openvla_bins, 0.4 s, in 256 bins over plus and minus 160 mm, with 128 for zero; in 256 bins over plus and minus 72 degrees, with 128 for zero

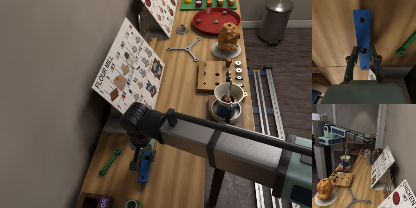R -33 186 824, 10 64 76, -98 -5 18, 32. Camera 779, -11 -64 -76

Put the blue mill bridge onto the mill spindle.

175 71 107 128 128 128 61
